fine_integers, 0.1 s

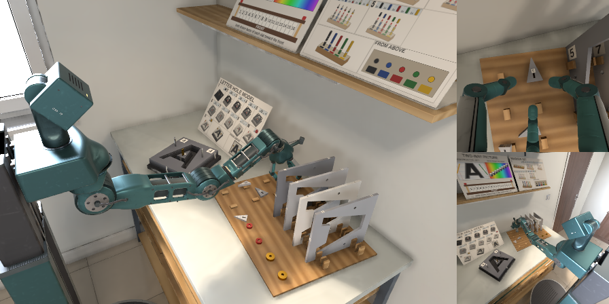R 784 -15 927, 36 -16 -92, -68 -72 -14, 63, tips 0 -41 152, 34 20 152, -34 20 152. Base. Camera 55 -792 1713, 42 72 -55, 87 -50 1
78447,-1515,92667,28337,-11644,6368,6344,0,-4076,15194,3433,1982,15209,-3436,1984,15226,0,0,0

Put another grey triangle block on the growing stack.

78187,-1619,92126,28262,-13838,5467,6379,0,-4067,15196,3436,2042,15215,-3437,2042,15232,8,0,-1
